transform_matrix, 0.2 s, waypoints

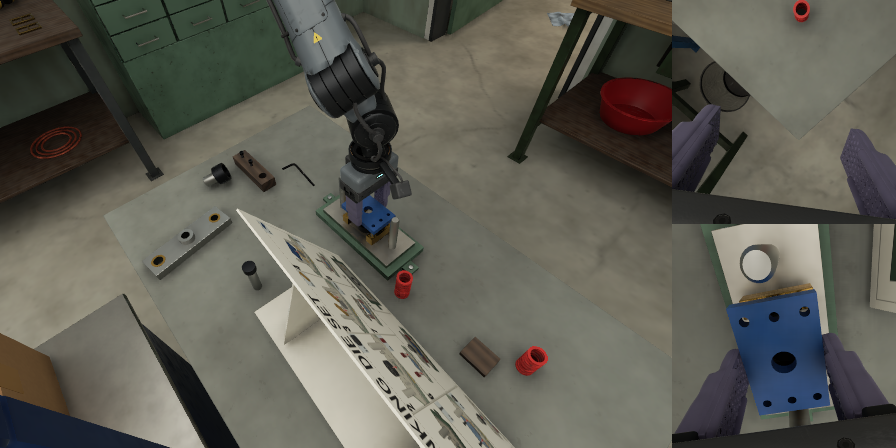R 183 -398 77, 0 0 -100, 71 -71 0, 58. L 452 -9 308, 9 -13 -99, -97 20 -11, 94. Base. Camera 643 -398 627, -60 -9 -79, -8 100 -5
right matrix: 0.708 0.706 -0.002 0.183 0.706 -0.708 -0.001 -0.398 -0.002 0.000 -1.000 0.077; gripper: 0.058
left matrix: -0.211 -0.974 0.086 0.452 -0.971 0.198 -0.134 -0.009 0.114 -0.112 -0.987 0.308; gripper: 0.094
base: 0.000 0.000 0.000

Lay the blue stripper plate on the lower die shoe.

right matrix: 0.709 0.706 0.000 0.185 0.706 -0.709 -0.001 -0.399 -0.001 0.001 -1.000 0.075; gripper: 0.048
